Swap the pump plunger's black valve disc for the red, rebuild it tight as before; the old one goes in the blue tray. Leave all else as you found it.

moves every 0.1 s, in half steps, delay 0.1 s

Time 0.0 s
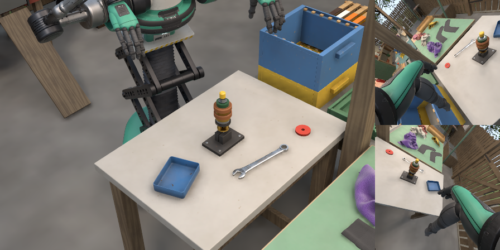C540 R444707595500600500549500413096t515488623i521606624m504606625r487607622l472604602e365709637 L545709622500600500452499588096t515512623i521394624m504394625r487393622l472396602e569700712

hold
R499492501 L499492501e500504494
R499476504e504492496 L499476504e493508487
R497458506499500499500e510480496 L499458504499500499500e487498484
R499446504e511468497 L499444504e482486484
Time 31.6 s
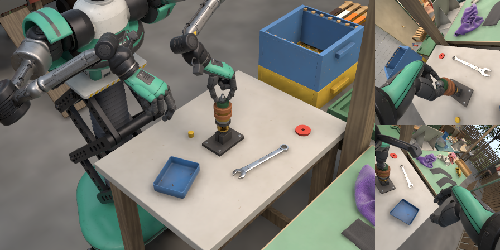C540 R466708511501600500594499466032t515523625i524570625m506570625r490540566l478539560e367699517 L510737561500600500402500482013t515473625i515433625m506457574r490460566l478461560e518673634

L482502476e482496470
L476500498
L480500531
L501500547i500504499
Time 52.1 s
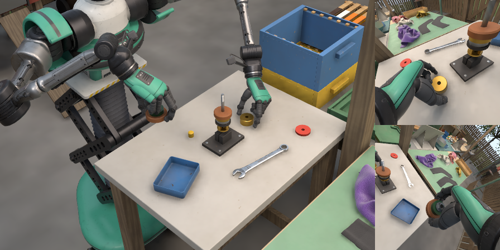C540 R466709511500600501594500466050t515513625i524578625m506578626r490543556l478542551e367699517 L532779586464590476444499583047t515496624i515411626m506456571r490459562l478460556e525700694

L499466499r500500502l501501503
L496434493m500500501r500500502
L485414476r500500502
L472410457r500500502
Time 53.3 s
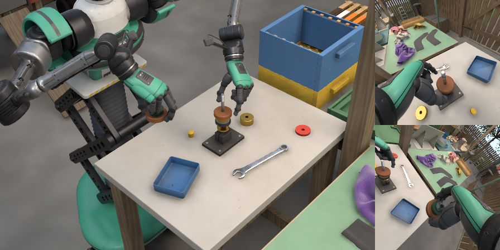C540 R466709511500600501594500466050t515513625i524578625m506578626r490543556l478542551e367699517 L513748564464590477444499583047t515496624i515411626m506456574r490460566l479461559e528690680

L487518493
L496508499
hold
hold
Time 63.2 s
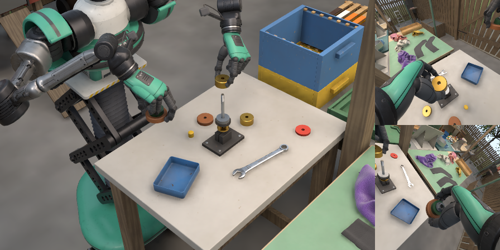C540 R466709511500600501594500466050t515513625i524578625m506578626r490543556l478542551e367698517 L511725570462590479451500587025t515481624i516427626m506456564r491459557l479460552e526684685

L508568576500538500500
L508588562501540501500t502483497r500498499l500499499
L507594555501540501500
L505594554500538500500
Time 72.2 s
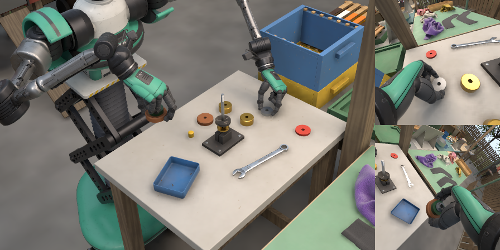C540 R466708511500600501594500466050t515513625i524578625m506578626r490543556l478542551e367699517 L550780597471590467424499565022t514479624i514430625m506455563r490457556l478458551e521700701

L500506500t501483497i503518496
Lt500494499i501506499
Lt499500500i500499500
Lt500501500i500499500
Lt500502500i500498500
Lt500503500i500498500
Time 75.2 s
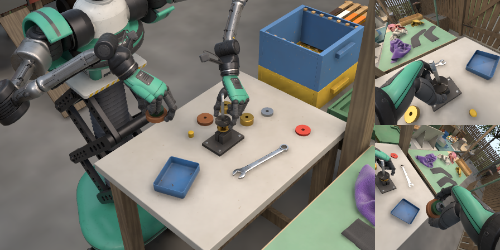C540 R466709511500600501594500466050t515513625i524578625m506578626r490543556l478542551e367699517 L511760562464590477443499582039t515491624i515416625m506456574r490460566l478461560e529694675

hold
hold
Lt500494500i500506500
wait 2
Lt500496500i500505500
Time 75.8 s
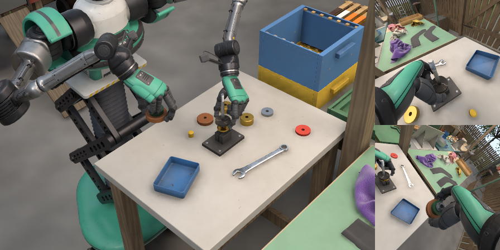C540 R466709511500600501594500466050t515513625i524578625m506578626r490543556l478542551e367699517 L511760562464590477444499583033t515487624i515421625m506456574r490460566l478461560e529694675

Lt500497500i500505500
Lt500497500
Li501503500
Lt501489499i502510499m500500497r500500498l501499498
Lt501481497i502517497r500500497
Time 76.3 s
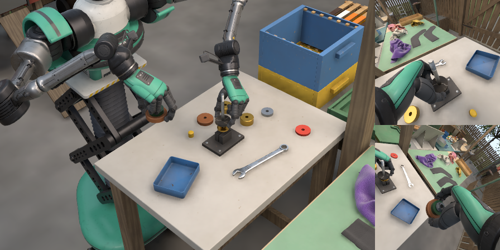C540 R466709511500600501594500466050t515513625i524578625m506578626r490543556l478542551e367699517 L511760562464590477444499583029t515485624i515424625m506456574r490460566l478461560e529694675

Lt502480496i502518496m500500497l501500497
L500492500t502479496i502520496m500500497r500500497l500500497
L500476500m500500497r500500497
L499454501i502521495m500500497l500500498
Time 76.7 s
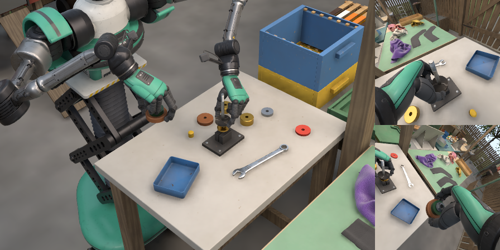C540 R466709511500600501594500466050t515513625i524578625m506578626r490543556l478542551e367699517 L511759562464590477444499583027t515483624i515425625m507456570r490460562l479460556e529694675

L499432501m500500497r500500497l501499498
L500420500
L500414500m500500497r500499497l500499498e496470510
L497414500e497466506
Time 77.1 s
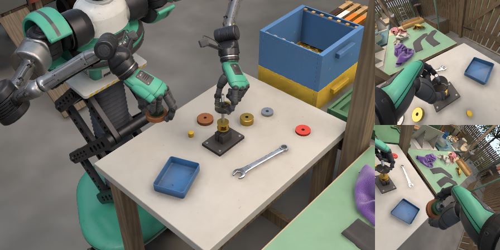C540 R466709511500600501594500466050t515513625i524578625m506578626r490543556l478542551e367699517 L511744562464590476443499582027t515483624i515425625m507456566r490460559l479460554e529690678

L497414500t501479496m500500497r500499498l500500498e494472506
L485434484501504499500e497472483
L461476457503508497500e503478446
L444514435503510494500m500499499r499499499l500499499e503482418
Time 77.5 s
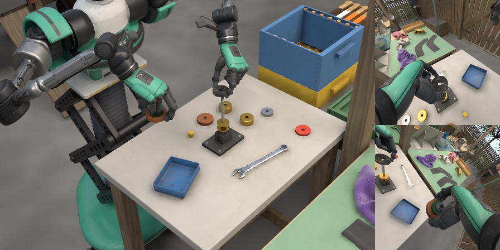C540 R466709511500600500594500466050t515513625i524578625m506578626r490543556l478542551e367699517 L509729560465591477445499583027t515483624i515425625m507456563r490459557l479459552e528684677

L437534425503510494500e501488407
L434542425503510494500e495496401
L433542426501512493500e488498400
L434548427501512493500
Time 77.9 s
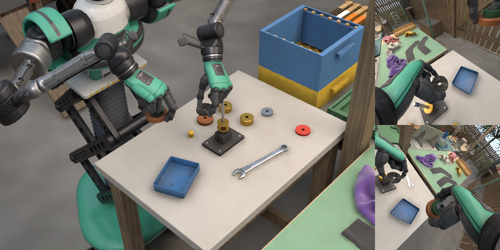C540 R466709511500600501594500466050t515513625i524578625m506578626r490543556l478542551e367699517 L495737545467593483452499588028t515483624i515425625m507455563r490458556l478458551e527681658

L437548427501512493500
L438556432503514492500
L444568437503518489500e465524411
L449578446503520489500e464530421
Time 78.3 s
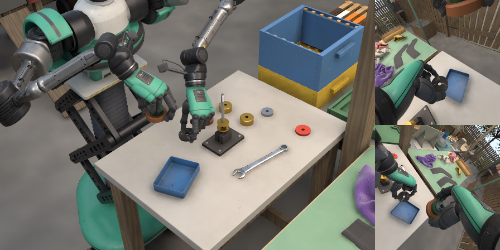C540 R466709511500600501594500466050t515513625i524578625m506578626r490543556l478542551e367699516 L482748530471595489461499592028t515483624i515425625m507455563r490458556l478458551e522684637

L455584452503520489500e462538428
L468584464501518490500e468542442
L483568480501510493500
L494546491500504497500
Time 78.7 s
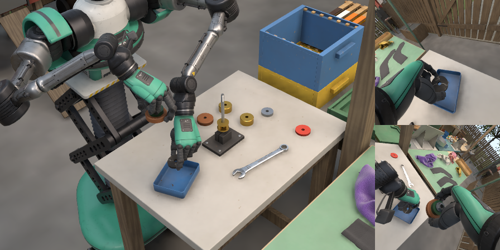C540 R466709511500600501594500466050t515513625i524578625m506578626r490543556l478542551e367699517 L473765521477597495475499597028t515483624i515425625m507455563r490458556l478458551e514691622

L499524499
hold
hold
hold
hold
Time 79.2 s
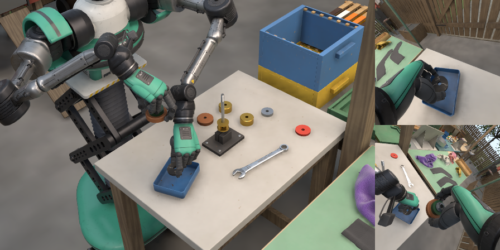C540 R466709511500600501594500466050t515513625i524578625m506578626r490543556l478542551e367699517 L473770521477597495475499597028t515483624i515425625m507455563r490458556l478458551e513694620

hold
L501500501
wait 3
L500520500
L501540501
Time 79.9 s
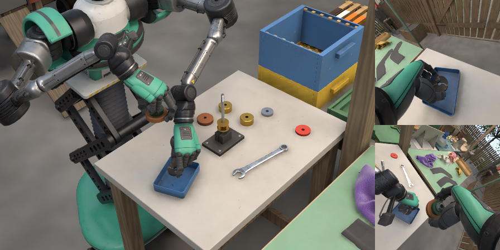C540 R466709511500600501594500466050t515513625i524578625m506578626r490543556l478542551e367699517 L473770521477597495475499597028t515483624i515425625m507455563r490458556l478458551e513695620

L501544501
L499532501
L497518500
hold
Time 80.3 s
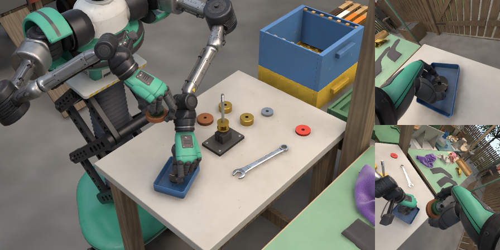C540 R466709511500600501594500466050t515513625i524578625m506578626r490543556l478542551e367699517 L473778521477597496475499597028t515483624i515425625m507455563r490458556l478458551e513699619

L500500500
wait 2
Lt500489498i501510498
Lt501500500i500501500
Lt500501500i500499500
Lt500502500i500499500
Lt500502500i500498500
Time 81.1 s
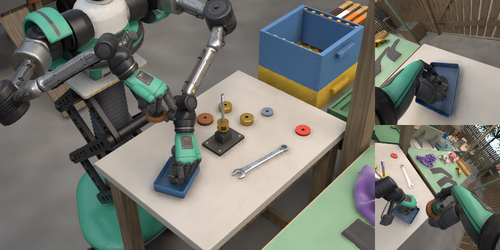C540 R466709511500600501594500466050t515513625i524578625m506578626r490543556l478542551e367699517 L473779521477597495475499597030t516485624i515424625m507455563r490458556l478458551e512700619

Lt500502500i500498500
Lt500505500i500494500m500501504r500500502l500500502
Lt499503500m500502507r500502506l500501503
Lm500501509l501502506
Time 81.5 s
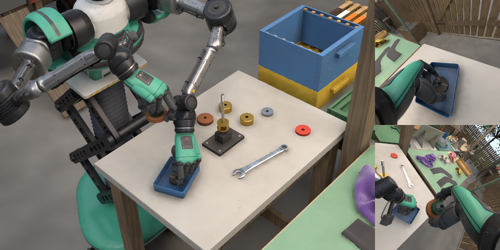C540 R466709511500600501594500466050t515513625i524578625m506578626r490543556l478542551e367699517 L473779521477597495475499597035t515488624i515420625m507456564r490458557l478458552e512700619

Lr500501503l501502505
L500482500m500499505r500500502l500500503e500484500
L500452500r500500502l500500502e503466503
L514432509l500500502
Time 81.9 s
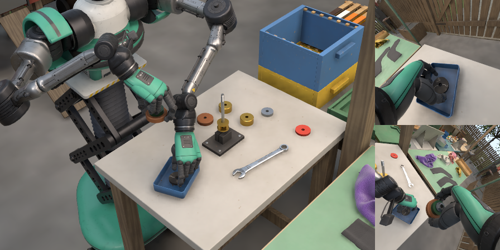C540 R466709511500600501594500466050t515513625i524578625m506578626r490543556l478542551e367699517 L473776521477597495475499597037t515489624i515417625m507457573r490460562l478460557e513699619

L542432523499496501500r500500502l501501502
L569444536499492501500r500500502
L586460544499492501500e536476562
L593470546499492504500e536484571
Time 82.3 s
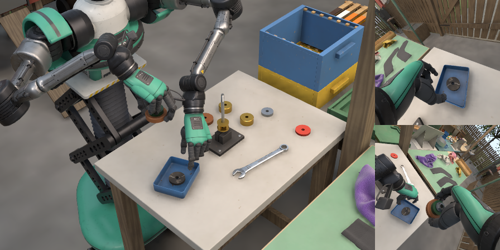C540 R466709511500600501594500466050t515513625i524578625m506578626r490543556l478542551e367699517 L484764526477597493471500596038t515489624i515417625m507456574r490460565l479461559e518692627

L596474546499490504500r500500501e531486568
L596480549500488503500
L597484547497488503500
L596492549499486504500
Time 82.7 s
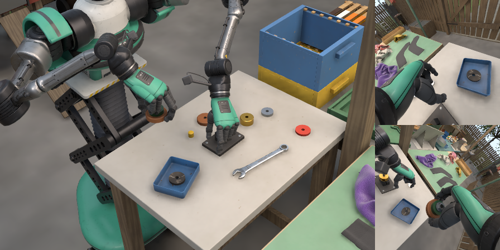C540 R466709511500600501594500466050t515513625i524578625m506578626r490543556l478542551e367699517 L504758536475596490464500593038t515489624i515417625m507456574r490460566l479461559e525688642

L597498550497482506500e515504564
L599504549497478506500
L597510550497478506500
L597514550497476506500
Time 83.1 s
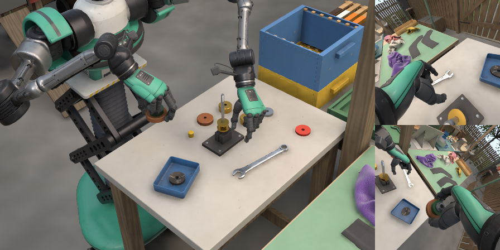C540 R466709511500600501594500466050t515513625i524578625m506578626r490543556l478542551e367699517 L525758545473595484451501587038t515489624i515417625m507456574r490460566l479461559e529690656

L599514549494476506500e504512547
L596514549494476506500e503512540
L596514549496476507500e501512535
L596516549497476506500e500514531
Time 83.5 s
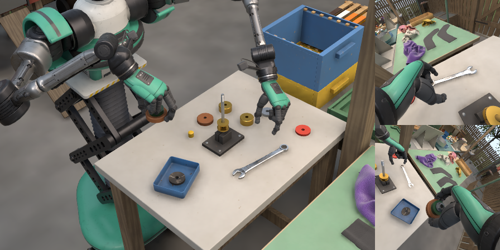C540 R466709511500600501594500466050t515513625i524578625m506578626r490543556l478542551e367699517 L546762555472593476437501578038t515489624i515417625m507456574r490460566l479461559e530693666

L597514550496476504500e500514525
L596514549494476506500e498514521
L596516549496476507500
L579522540497480506500
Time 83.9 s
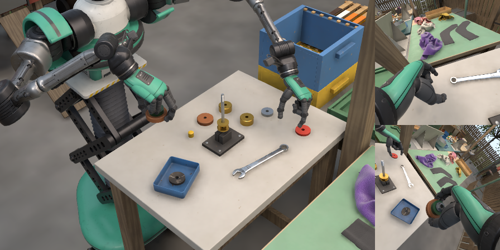C540 R466708511500600501594500466050t515513625i524578625m506578626r490543556l478542551e367699517 L567765565473591468424500565038t515489624i515417625m507456574r490460566l479461559e530696671

L552534527497486503500
L527532513
L510518504
hold
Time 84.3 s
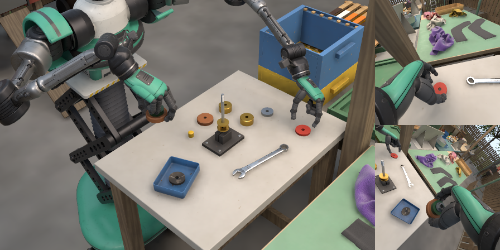C540 R466709511500600501594500466050t515513625i524578625m506578626r490543556l478542551e367699517 L577771570473590465419499559038t515489624i515417625m507456574r490460566l479461559e530701672

hold
L500500500500498500500
L500500500
Li500499500
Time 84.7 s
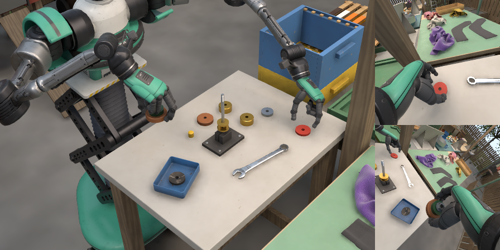C540 R466709511500600501594500466050t515513625i524578625m506578626r490543556l478542551e367699517 L577771570474590464419499558038t515489624i515417625m507456574r490460566l479461559e530701671

Lt500505501i500493501
Lt500513501i500485501
Lt501519499i501481499
Lt501518497i501485497
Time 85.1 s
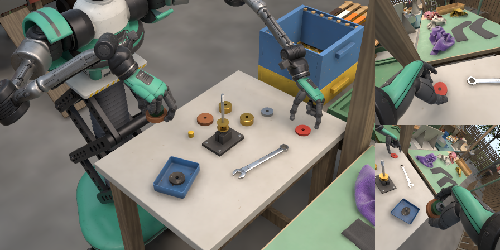C540 R466709511500600501594500466050t515513625i524578625m506578626r490543556l478542551e367699517 L577771570474590464419499558052t514498626i514406626m507456574r490460566l479461559e530701671

Lt501511498
hold
Lt500502500
hold
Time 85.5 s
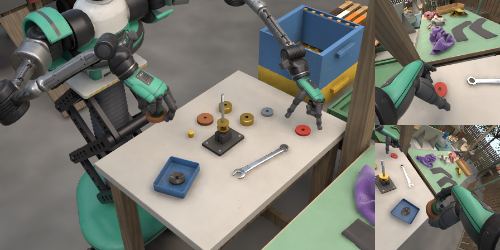C540 R466709511500600501594500466050t515513625i524578625m506578626r490543556l478542551e367699517 L577771569474590464419499558070t515512623i515399625m507456574r490460566l479461559e530701671

hold
L499508501t500495501i500505500
L499516501t500489501i500510500
L499520501t500486502i500510500
L500520500t500488500
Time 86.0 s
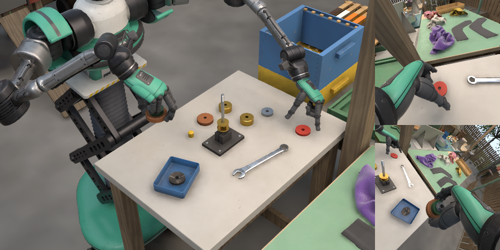C540 R466709511500600501594500466050t515513625i524578625m506578626r490543556l478542551e367699517 L577773570474590464419499558063t515508624i515405627m507456574r490460566l479461559e530702671

L497520500t500493498i500506491
L497520500t500492492i500504494
L497520500i500504492
L500518500t499497493i499502494
